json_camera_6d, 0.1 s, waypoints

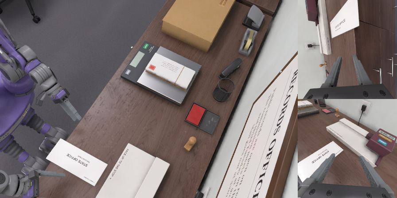R -316 323 1096, 69 25 68, 19 84 -50, 80. L -319 82 1325, 54 77 33, -62 10 78, 36. Camera 1274, 10 -48 -87
{"right": {"position": [-0.316, 0.323, 1.096], "rotation": [0.696, -0.475, -0.538, 0.188, 0.844, -0.502], "gripper": 0.080}, "left": {"position": [-0.319, 0.082, 1.325], "rotation": [-0.571, 0.625, -0.532, -0.621, 0.095, 0.778], "gripper": 0.036}}

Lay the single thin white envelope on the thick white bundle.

{"right": {"position": [-0.316, 0.323, 1.095], "rotation": [0.696, -0.475, -0.538, 0.188, 0.844, -0.502], "gripper": 0.080}, "left": {"position": [-0.392, 0.141, 1.298], "rotation": [-0.568, 0.600, -0.563, -0.652, 0.089, 0.753], "gripper": 0.036}}
